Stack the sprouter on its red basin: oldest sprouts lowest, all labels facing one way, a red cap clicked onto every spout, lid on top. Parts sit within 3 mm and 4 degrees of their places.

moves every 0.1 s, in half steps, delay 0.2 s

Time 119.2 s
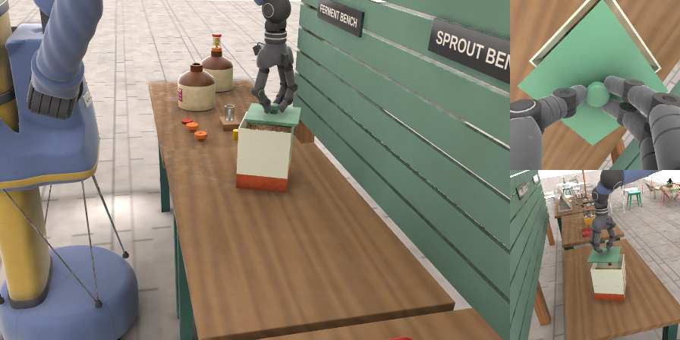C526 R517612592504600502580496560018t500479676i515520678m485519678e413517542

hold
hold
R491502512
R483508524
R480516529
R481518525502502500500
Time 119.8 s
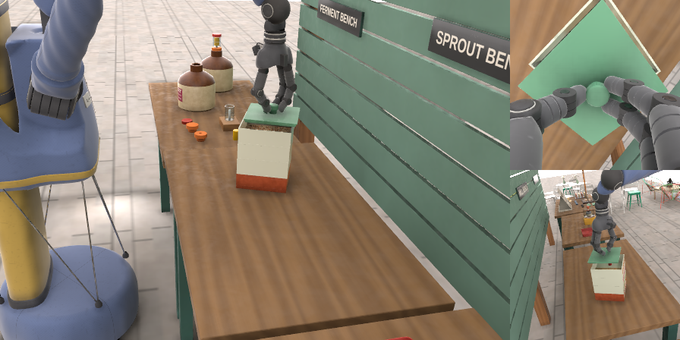C526 R516613594503600502580496560018t500479676i515520678m485519678e413517542

R487516515
R493512506
R497508503
R497508503
R496508501
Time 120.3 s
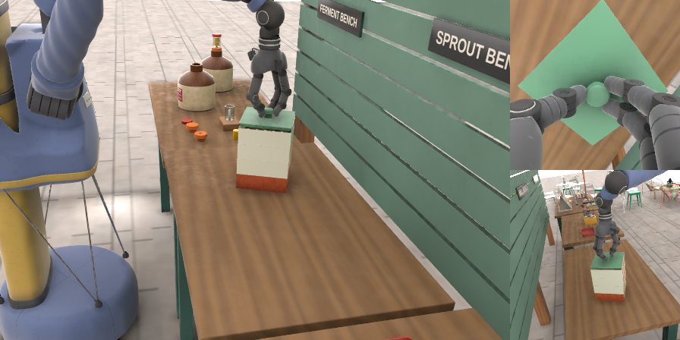C526 R513617598504600503581495559018t500479676i515520678m485519678e414519539

R496508501
hold
hold
hold
R498498502t500506498i500495499m500495499
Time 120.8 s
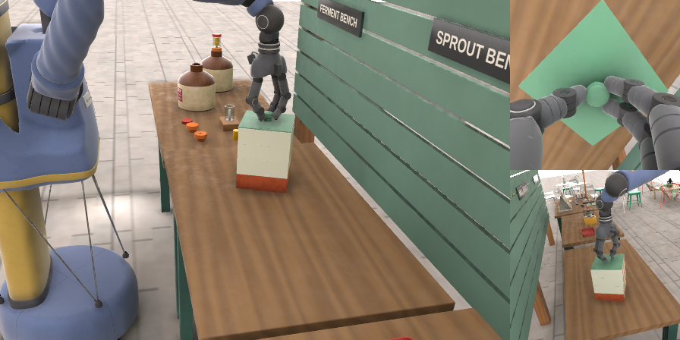C526 R513620598504600503581495559018t500479676i515520678m485519678e414521538

Rt500499500i500499500m500499500
Rt500499500i500501500m500501500
Rt500498500i500503500m500503500
Rt500497500i500504500m500504500
Rt500492500i500509500m500509500
Rt500488500i500511500m500512500
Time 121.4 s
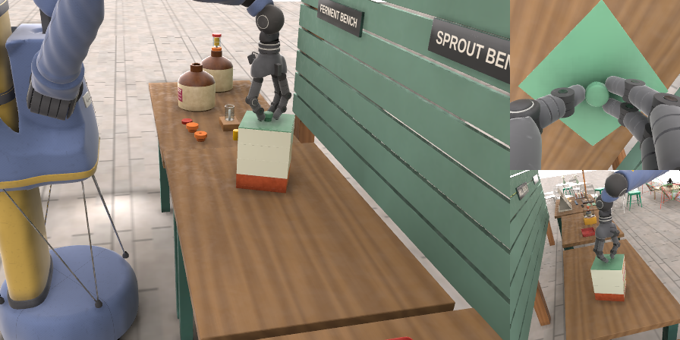C526 R513620598504600503581495559023t500477677i515522678m485522678e414521538

R496496501i500509500
hold
hold
hold
hold
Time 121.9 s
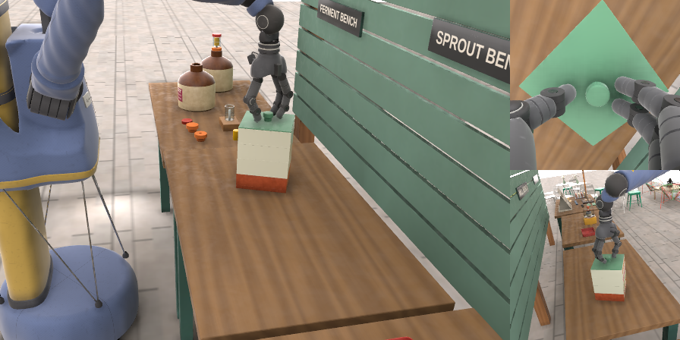C526 R513620598504600503581495559048t500464677i515534678m485534678e414521538

R498488502
R498474502
R490450494
R478428476
R466426459
R457442448
R460464452498500500500
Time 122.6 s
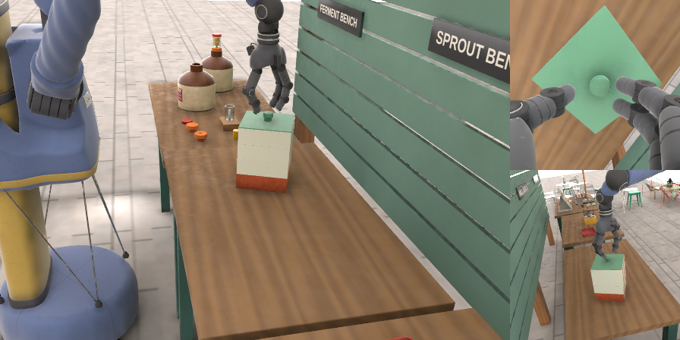C526 R511611595504600503581495559048t500464677i515534678m485534678e410517539

R472480466
R484488483
hold
hold
hold
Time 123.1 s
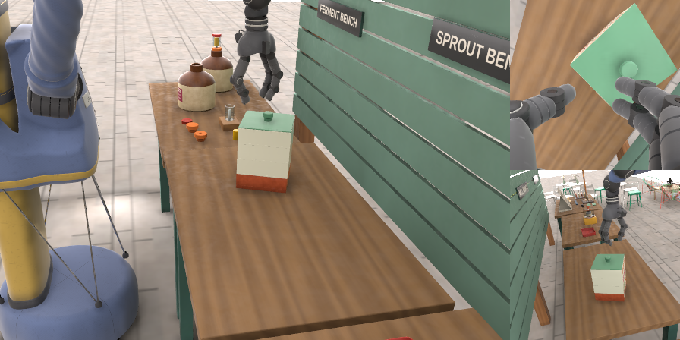C526 R504602585504600503580495559048t500464677i515534678m485534678e399515535

R496498501
hold
hold
hold
R496498501
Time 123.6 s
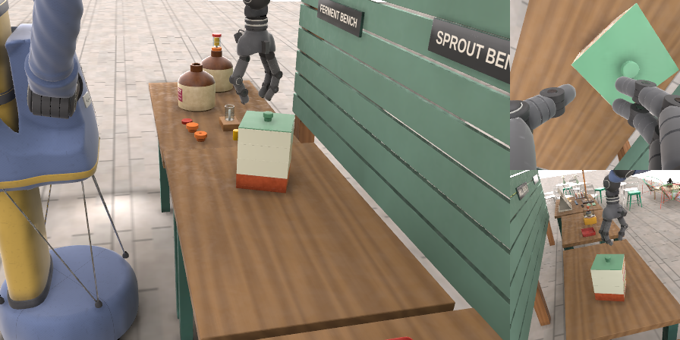C526 R503602585504600503581495559048t500464677i515534678m485534678e399515535

hold
hold
hold
hold
hold
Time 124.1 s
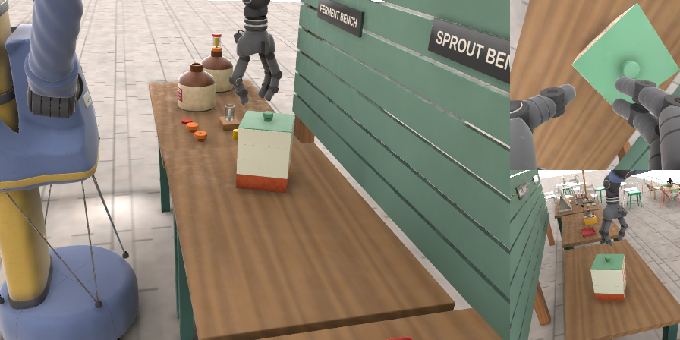C526 R503603585504600503581495559048t500464677i515534678m485534678e399515535

hold
hold
hold
hold
hold
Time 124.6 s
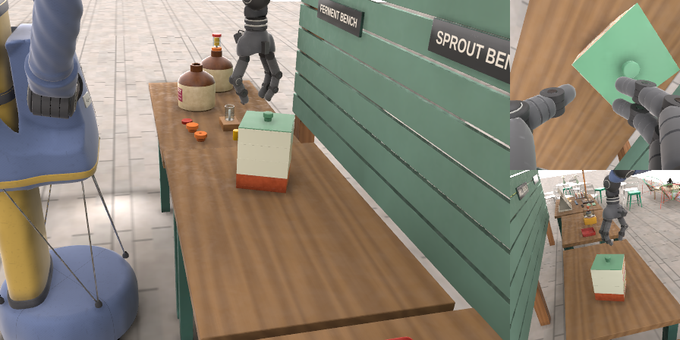C526 R503603585504600503581495559048t500464677i515534678m485534678e399515535

done
